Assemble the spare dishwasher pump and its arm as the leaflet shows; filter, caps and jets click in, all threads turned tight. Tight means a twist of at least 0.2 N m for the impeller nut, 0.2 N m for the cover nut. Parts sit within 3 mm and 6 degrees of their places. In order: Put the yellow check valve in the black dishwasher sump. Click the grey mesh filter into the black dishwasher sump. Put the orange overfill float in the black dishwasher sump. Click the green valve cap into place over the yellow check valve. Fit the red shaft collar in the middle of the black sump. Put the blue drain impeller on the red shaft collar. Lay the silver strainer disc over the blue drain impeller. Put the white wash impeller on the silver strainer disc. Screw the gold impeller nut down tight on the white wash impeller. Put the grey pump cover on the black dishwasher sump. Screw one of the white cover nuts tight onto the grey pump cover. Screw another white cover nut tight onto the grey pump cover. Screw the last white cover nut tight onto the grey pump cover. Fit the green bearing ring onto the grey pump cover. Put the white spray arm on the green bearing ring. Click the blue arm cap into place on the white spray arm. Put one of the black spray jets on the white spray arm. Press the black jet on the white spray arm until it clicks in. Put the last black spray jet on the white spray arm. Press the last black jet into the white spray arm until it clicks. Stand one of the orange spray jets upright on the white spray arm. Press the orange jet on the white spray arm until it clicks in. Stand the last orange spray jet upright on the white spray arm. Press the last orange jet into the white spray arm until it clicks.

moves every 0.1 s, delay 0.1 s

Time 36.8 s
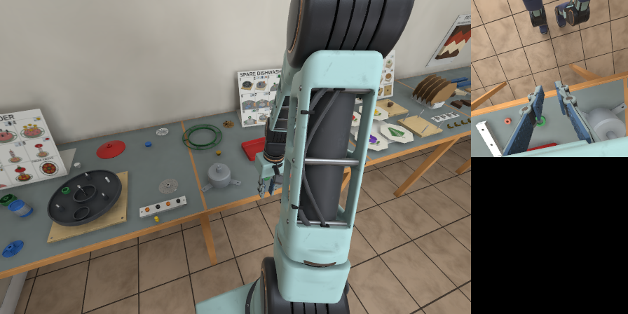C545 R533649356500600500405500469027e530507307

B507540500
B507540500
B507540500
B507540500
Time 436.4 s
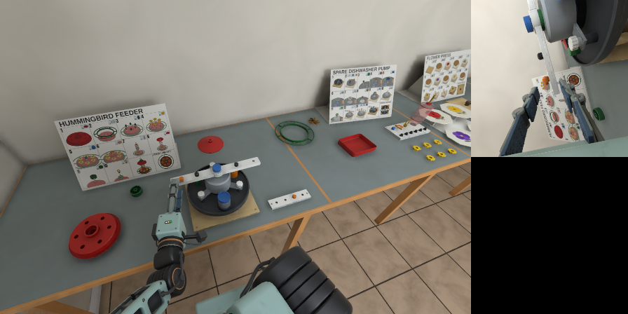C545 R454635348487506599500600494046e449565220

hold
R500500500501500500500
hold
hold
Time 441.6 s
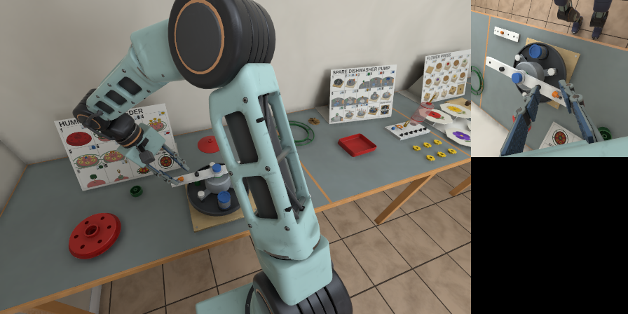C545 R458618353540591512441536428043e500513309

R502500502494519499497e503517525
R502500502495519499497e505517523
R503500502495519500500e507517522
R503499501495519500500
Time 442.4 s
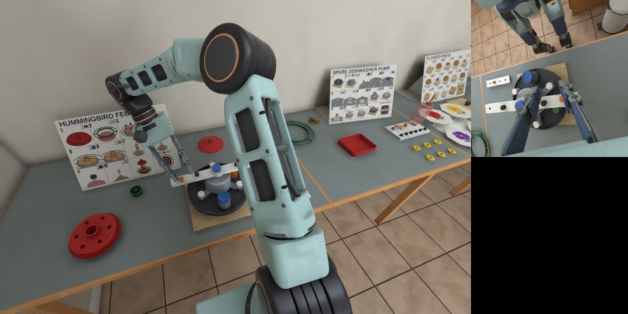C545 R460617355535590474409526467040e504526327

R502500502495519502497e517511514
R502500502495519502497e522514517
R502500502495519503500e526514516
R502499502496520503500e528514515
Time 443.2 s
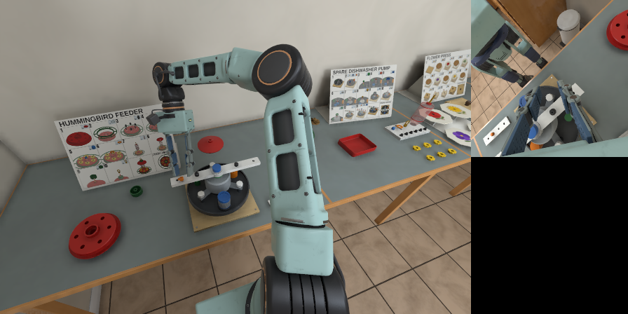C545 R462617356504586450404516521037e525537339

R502500502496520504500e537515506
R502500503497519505500e538516504
R501500503497519505497e540517501
R501500502497520505500e540519500
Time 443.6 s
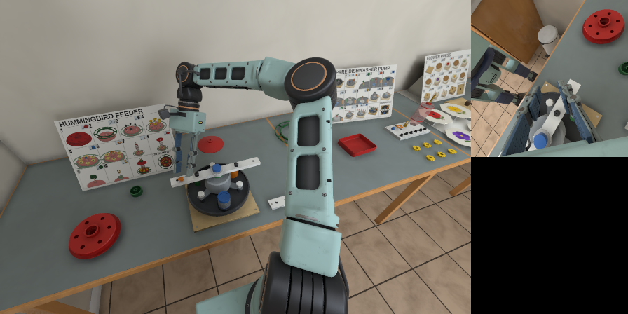C545 R462617357483584448413512548037e541544341

R502500503498520505500e542520497
R502500503498520505500e541521495
R502501503498520505500e540522493
R501501503499520505500e539524491
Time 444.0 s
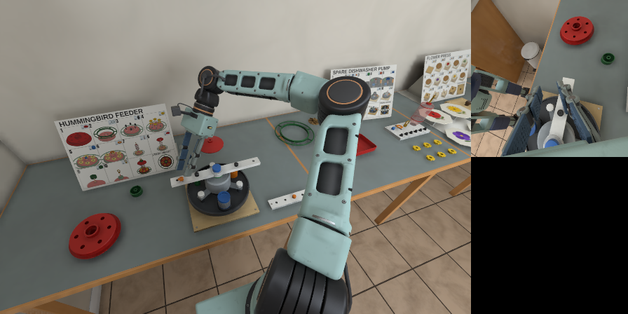C545 R463617359461580454431508572034e559552340

R501501503499520505500e537521488
R502502503500520506500
R502502503500520506497
R502503503500520505500
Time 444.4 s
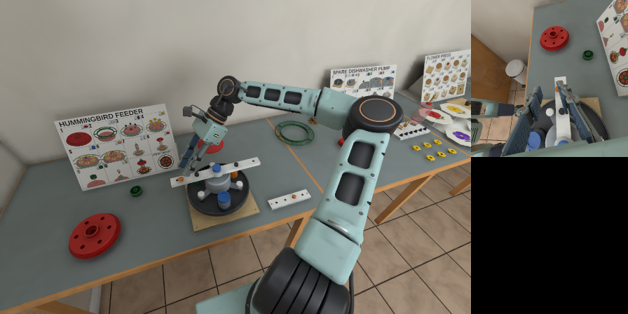C545 R464618360443576469456503590034e574560334

R502504503500519505500
R502506503501518505500
R502509503501515504500
R501508502500510502500
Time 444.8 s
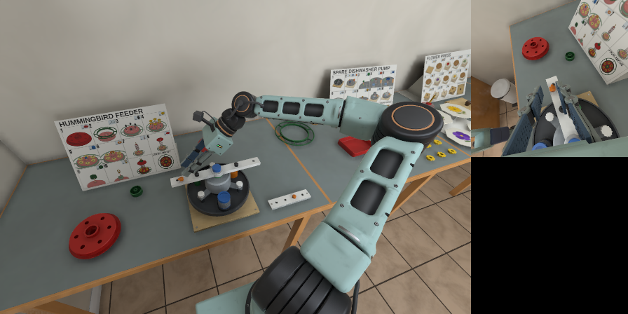C545 R465620361431571487482500598031e585558325

hold
hold
R500501500
R499507499
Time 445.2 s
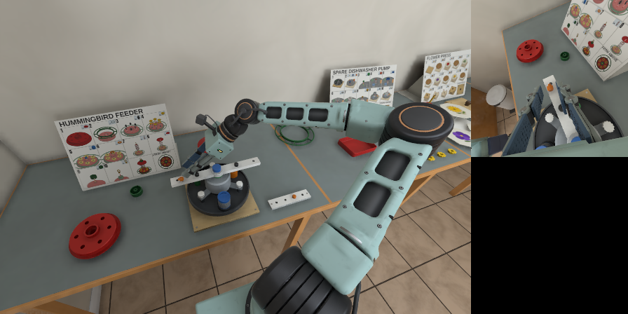C545 R465622362430571492488500599031e587557322

R498514498501500500500
R494515498
R491513498
R491512498
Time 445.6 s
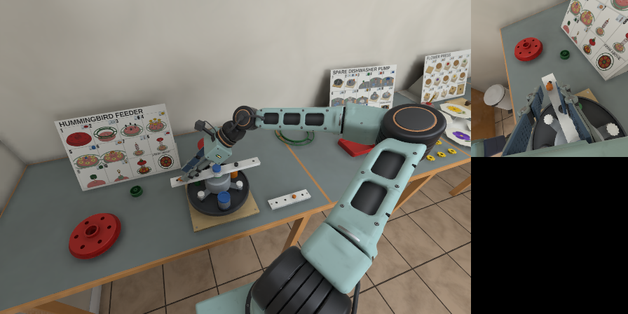C545 R463627361430571492488499599031e587558324

R492509499
R495505499
hold
hold
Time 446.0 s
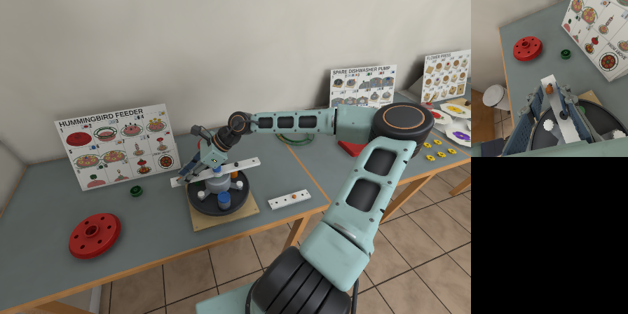C545 R460631361430571492488499599031e584559326

R500500500500500500469
hold
hold
hold
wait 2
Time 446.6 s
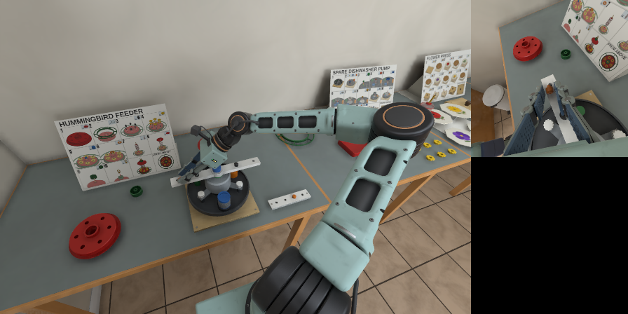C545 R460631361430571492488499599017e584559326

hold
hold
R500499500
R500491499500500499500
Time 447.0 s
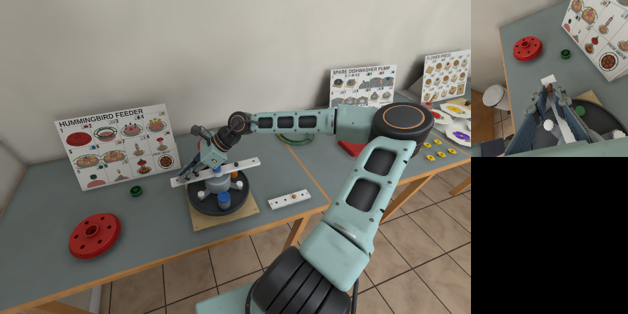C545 R460631361430571492488499599014e584559326

R499483498500499497500
R496483494501496492500
R493488490503494486500
R491494488503493483500
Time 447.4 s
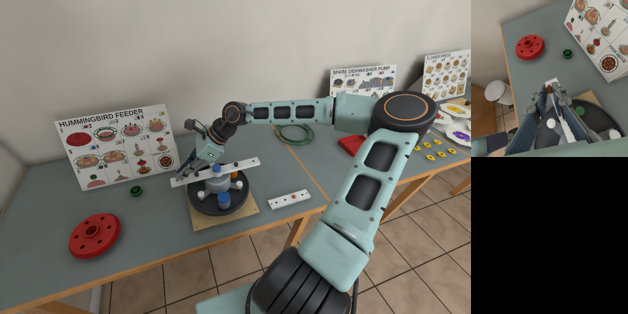C545 R459625359436577490485500599014e581553326

R491499488504493482500
R492503488504494483500
R492505488505494483500e455470501
R492506488505493483500e453473501
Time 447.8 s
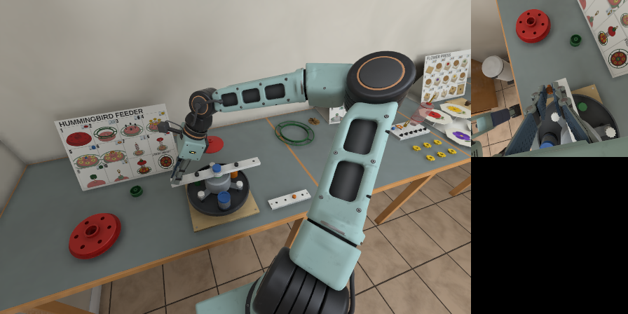C545 R455624354460591490475500597014e563537329

R491507488506493483500
R491508488506493483500
R492509488507493484500
R492509488507493484500
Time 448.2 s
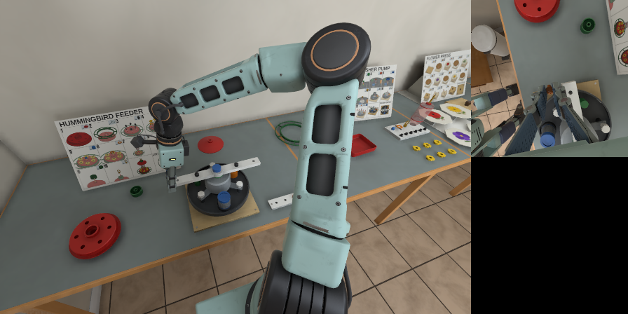C545 R451628348485599494465500594014e543528330

R492509488508493484500
R491510489508493484500
R492511489508494484500
R492512488509494485500
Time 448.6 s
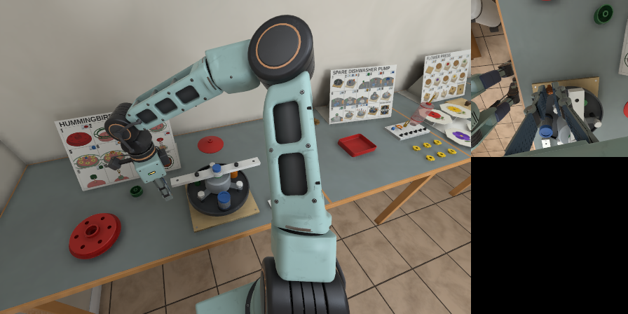C545 R447632343510599505455500589014e522525329

R492513488509493486500
R492515488509493485500
R491517489510493485500
R491519489511493486500
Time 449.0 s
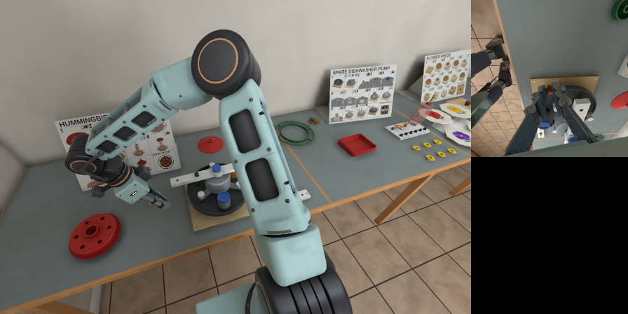C545 R444638338532593520446500584014e500529328

R492522488511493486500
R492528488511493486500
R491534489510493487500
R493540491509494490500
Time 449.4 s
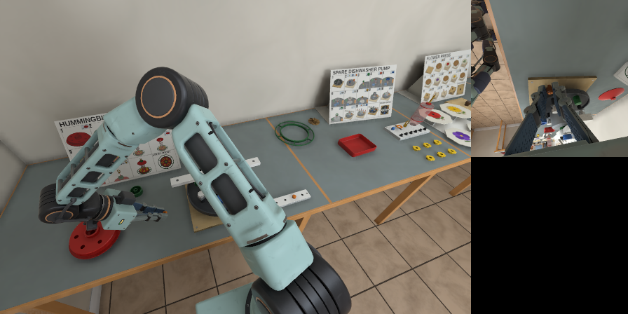C545 R440649333548579538438500578014e478540324

R495542493507495493500e466542492
R497535496504497496500e480531496
R499523498
R500511499
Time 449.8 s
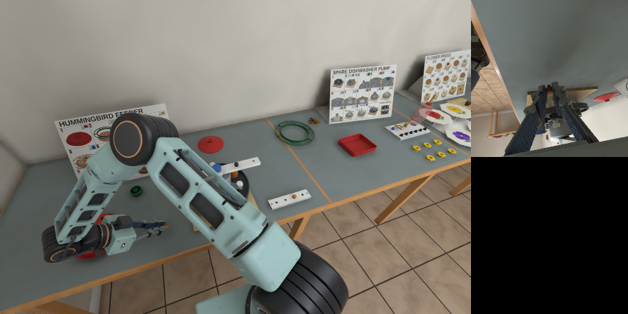C545 R438665331554570547434500575014e462557320

hold
hold
R500500500
hold
R500503500
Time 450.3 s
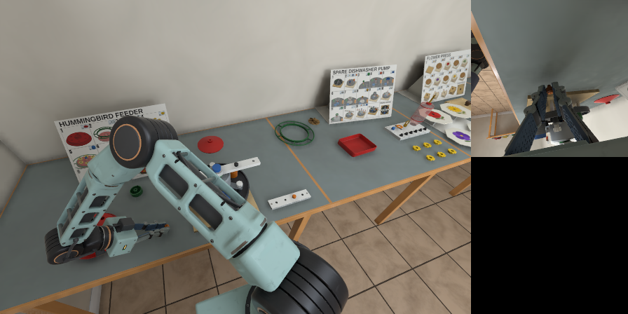C545 R437667331553571547434500575014e461558320

R500505499
R500506499500500501500
R500506499
R501506500
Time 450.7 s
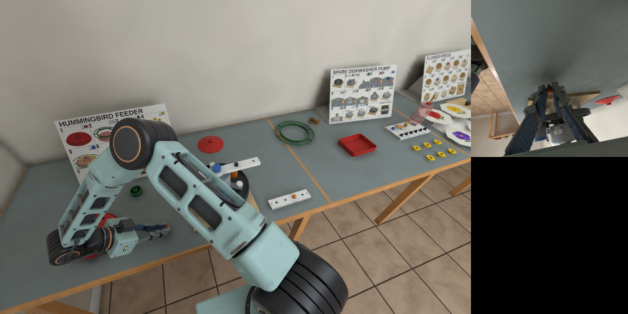C545 R437669331553571547434500575014e461559320

R500506500
hold
hold
R500502500
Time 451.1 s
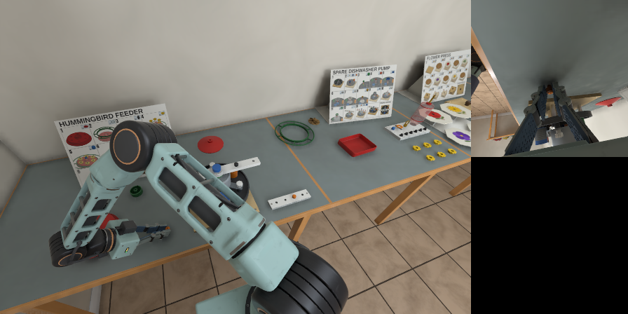C545 R437671331553571547434499575014e460561320

R500503500
R500503500499500501500
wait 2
R500502500
R500501500500500500517
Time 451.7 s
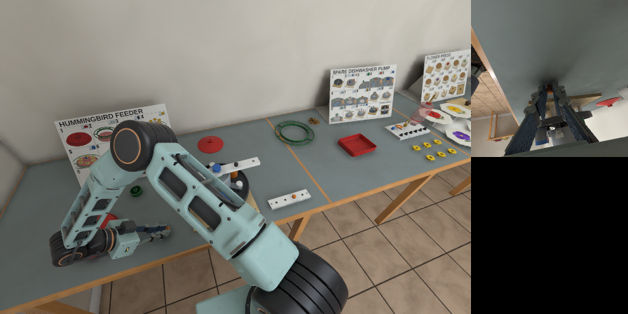C545 R437671331552571547434499575014e460560320

hold
hold
hold
R500499499
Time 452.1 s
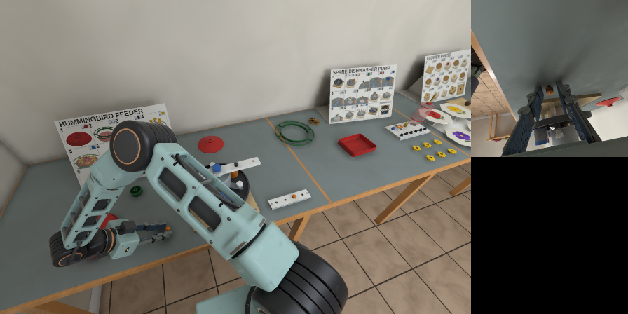C545 R437671331552571547434499575031e460560320

R497496496
R493491494
R491487492
R491485491499500501500
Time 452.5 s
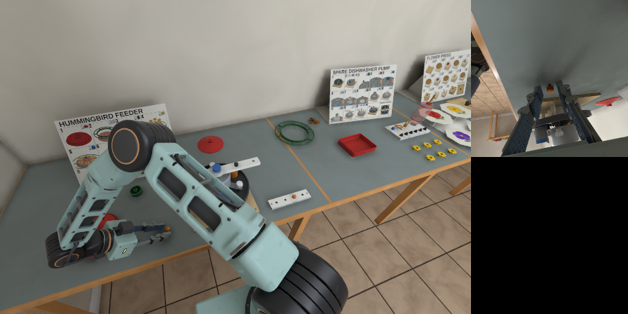C545 R436669329552571547434499575031e460560319

R494479495498501503500
R499474500496501504500
R504477503492502508500
R506485505489504512500
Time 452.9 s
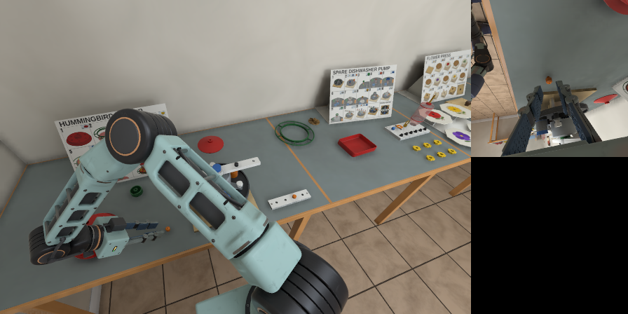C545 R434660327550575544434499575031e463552319

R506490506488505513500
R506494506488504513500
R506496505488504514500e544486522
R506497506488504514500
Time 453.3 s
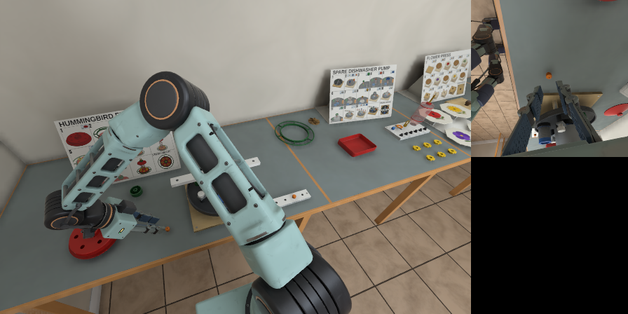C545 R436655329536589529439499579031e480541327

R506499507489504514500
R505501506489504514500
R506503505489504514500
R505506505490504514500
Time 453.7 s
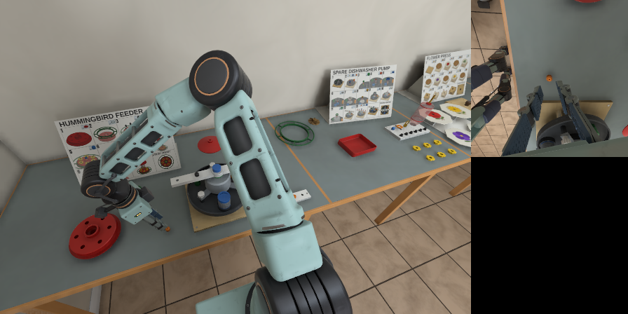C545 R439654332516598512443500582031e500538335

R504511504492503511500
R502514503495502506500
R500509501498501503500
R500503500
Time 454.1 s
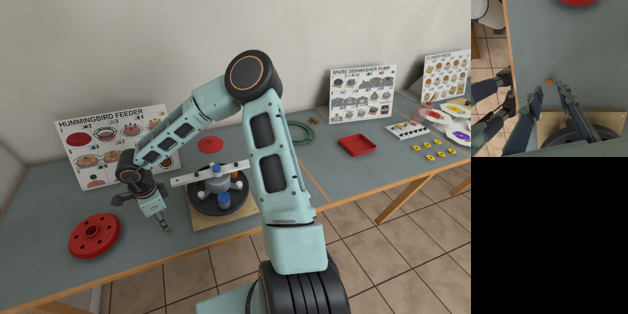C545 R441659333501600500447500585031e512540339

hold
hold
R500507501
R501514501500500499500
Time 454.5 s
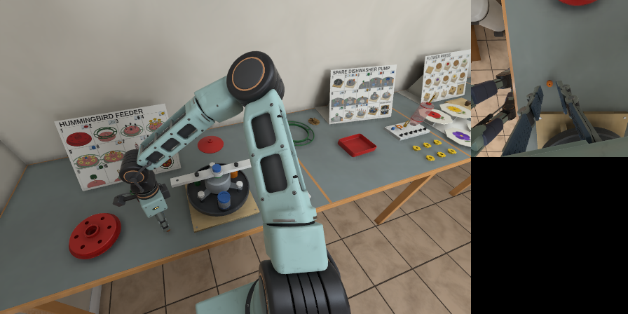C545 R441659333499600500447500585031e513540340

R501518500
R500517500
R500516500
R500512500
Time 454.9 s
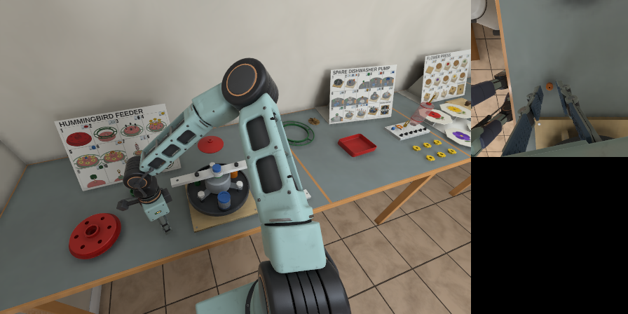C545 R441666334500600500447501585031e511544342

R500507500
hold
hold
R500500500500500500469
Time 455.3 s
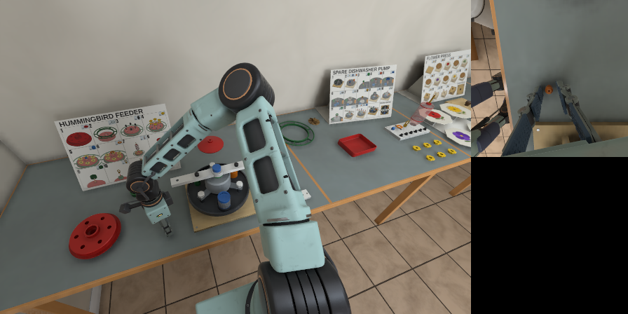C545 R441670334500600500447500585031e509546342

hold
hold
hold
hold
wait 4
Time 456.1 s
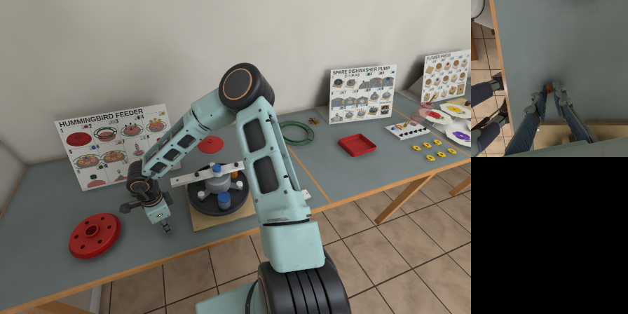C545 R441670334500600500447500585015e509546342

hold
R500499500
R500491500
R500482500
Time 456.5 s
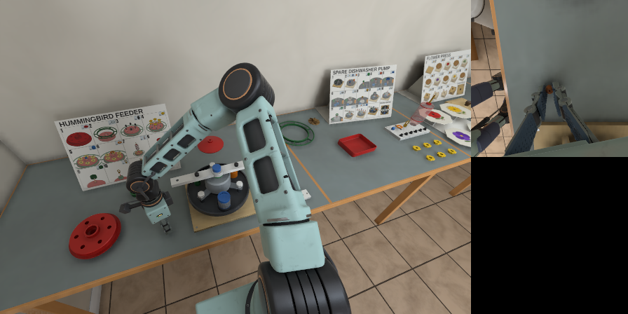C545 R441670334500600500447500585014e509546342

R501469501
R501459503500501500500
R502453505500503500500
R503452507500504499500e519480489
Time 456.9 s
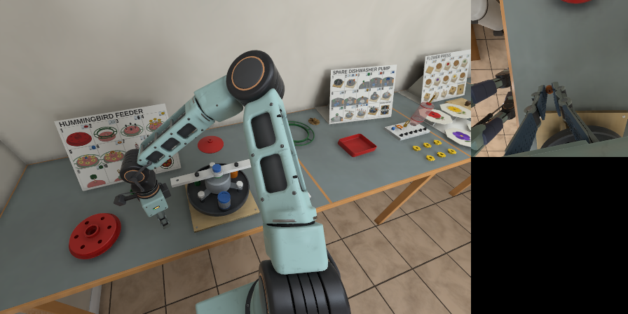C545 R441657334500600500448500585014e514538339

R505452512500506499500e520482489
R507454517499508499500e519482487
R510458522499511500500e518484488
R511462528500515500500
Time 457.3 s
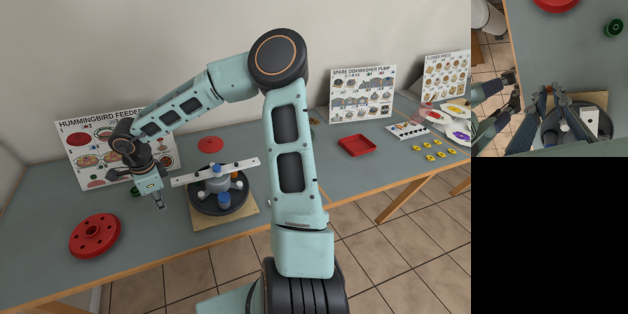C545 R444636339500600500455500589014e523529333

R513469532500517499500
R514478534500517499500
R514490533500517500500
R513498529500515500500
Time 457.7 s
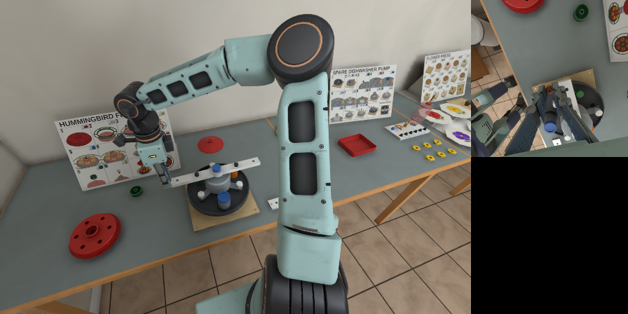C545 R449622352500600500478500597014e529525329

R508507519500510500500
R504512510501506500500
R501508504
hold
